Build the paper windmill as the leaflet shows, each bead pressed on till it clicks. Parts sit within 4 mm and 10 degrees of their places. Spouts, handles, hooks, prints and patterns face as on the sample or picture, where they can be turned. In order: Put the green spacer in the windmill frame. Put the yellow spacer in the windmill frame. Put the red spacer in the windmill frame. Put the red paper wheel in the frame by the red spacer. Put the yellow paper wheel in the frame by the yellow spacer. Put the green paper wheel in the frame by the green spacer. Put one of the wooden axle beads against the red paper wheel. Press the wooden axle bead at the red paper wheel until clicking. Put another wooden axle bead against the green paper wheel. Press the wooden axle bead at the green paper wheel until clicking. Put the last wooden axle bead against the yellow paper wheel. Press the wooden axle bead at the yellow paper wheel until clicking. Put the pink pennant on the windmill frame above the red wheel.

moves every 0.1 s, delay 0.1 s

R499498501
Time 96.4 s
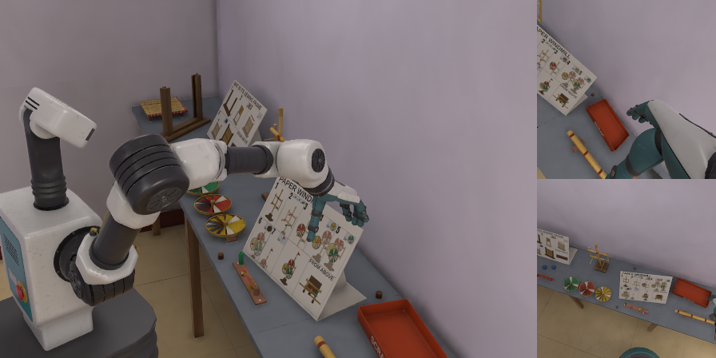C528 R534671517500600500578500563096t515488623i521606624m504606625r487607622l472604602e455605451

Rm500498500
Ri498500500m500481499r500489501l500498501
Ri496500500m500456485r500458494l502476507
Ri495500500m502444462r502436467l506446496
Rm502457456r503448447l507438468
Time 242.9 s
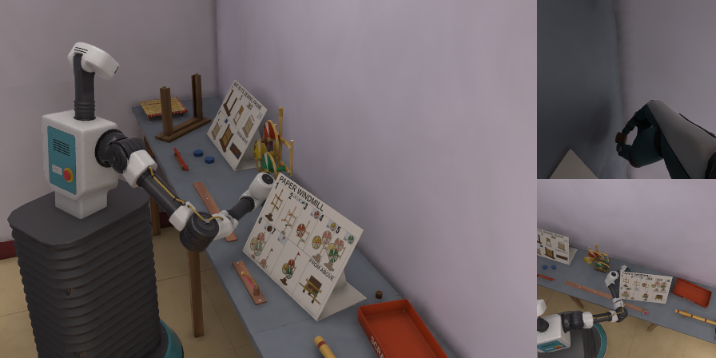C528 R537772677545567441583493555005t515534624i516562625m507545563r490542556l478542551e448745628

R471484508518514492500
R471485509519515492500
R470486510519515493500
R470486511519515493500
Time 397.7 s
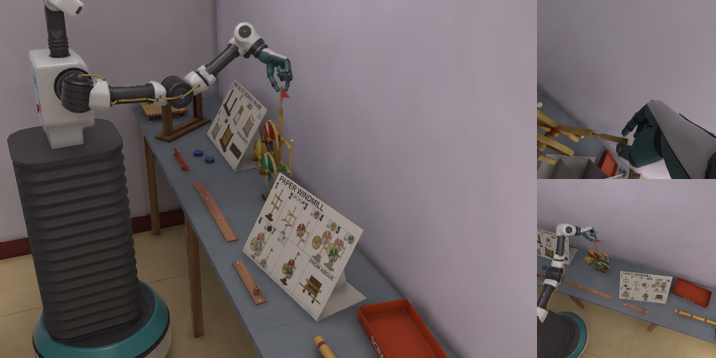C528 R512671740515577438597500524005t515533625i515561626m506544574r490540566l478539559e420676742

hold
hold
R499498500
hold
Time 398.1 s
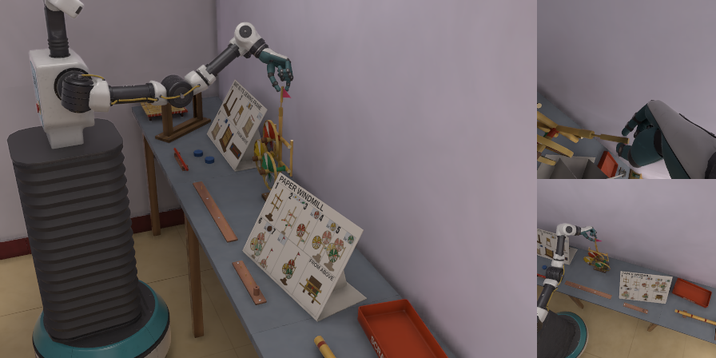C528 R513672740515577438597500524005t515533625i515561626m506544574r490540566l478539559e420676742

hold
R499497501
Rt500495500i500505500
Rt500493500i499506500
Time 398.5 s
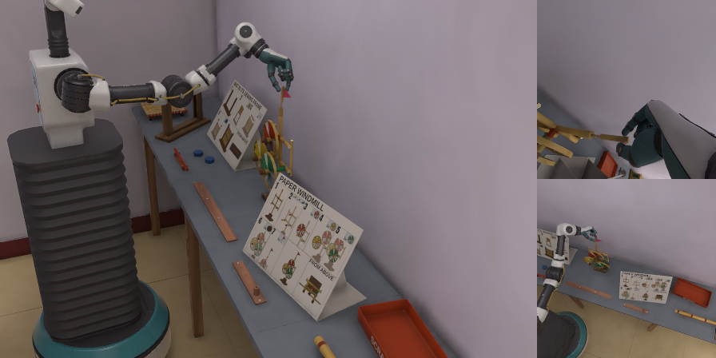C528 R513671740515577438597500524005t515533625i515561626m506544574r490540566l478539559e420675742

R498499500t500494500
hold
hold
hold
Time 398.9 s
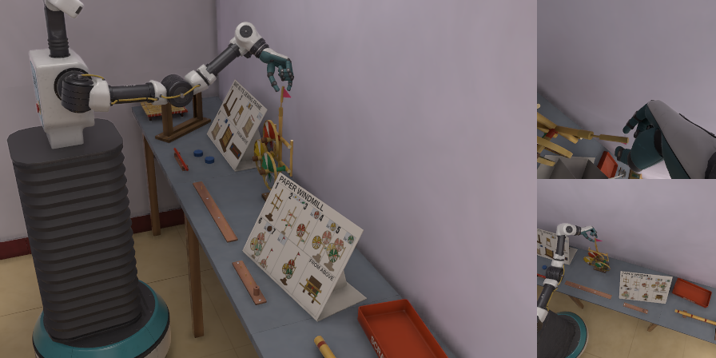C528 R513671740515577438597500524014t515526625i515567626m506544574r490540566l478539559e420675742

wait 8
R497498501500495500500t500502500i500498500
R497498500500491500500
R496499499500487499500
R496499499500486499500i500500499
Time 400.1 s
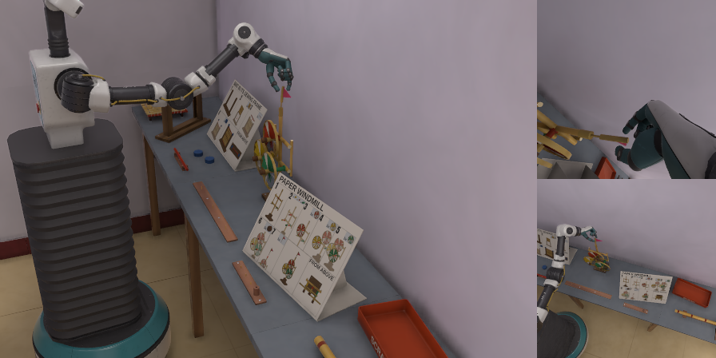C528 R513671740520577439595500532012t515528625i515565626m506544574r490540566l478539559e420677742

R497499500500487500500
R497499500500489500500
R497499500500493500500
hold
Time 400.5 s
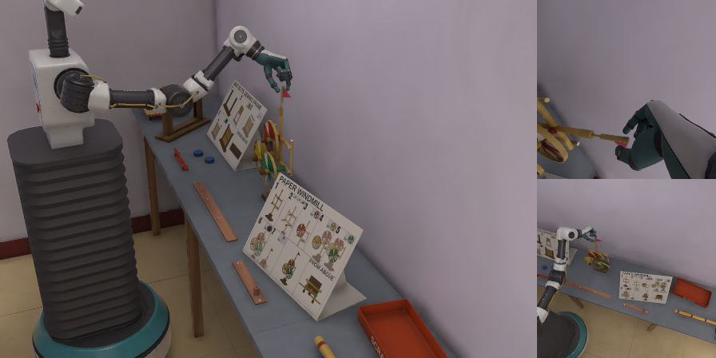C528 R513672739531577444588500548012t515528625i515565625m506544574r490540566l478539559e420683740

hold
Rt500504500i500497501
Rt501505499i501497500m500500499
Rt500503500i500497500m499500500
Rt500505499i500495499m500500499
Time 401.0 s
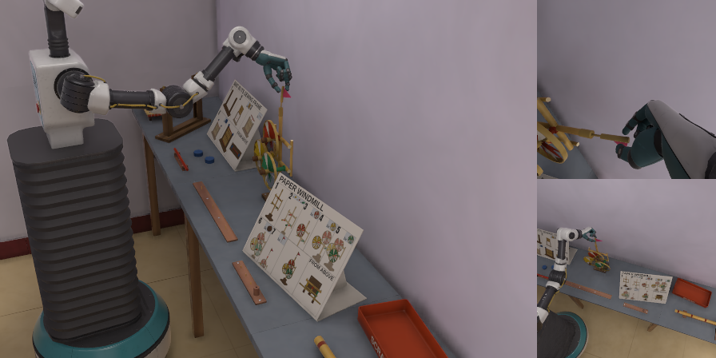C528 R513672739531577444588500548007t515531624i516563626m506544574r490540566l478539559e420684739

Rt500503500i500496500m500500501
Rt500504500i501496500
Ri501496500
Rt500503500i500497500
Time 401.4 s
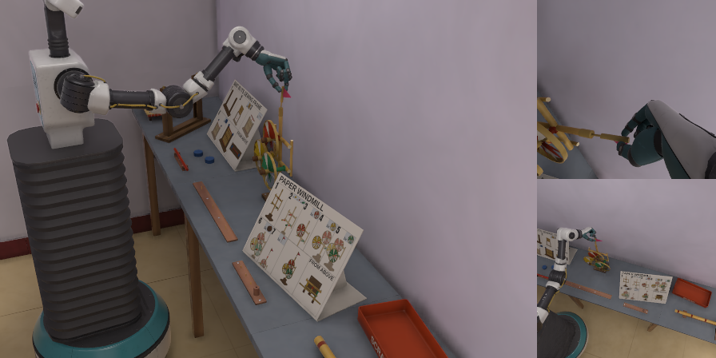C528 R513672739531577444588500548001t515535624i516558625m506544575r490540566l478539559e420684739

Rt500503499i500496499m500500499
Rt501508497i501493497m500500497r500501498l501501498
Rt501511496i502489496r500500497
Rm500500497l501501497
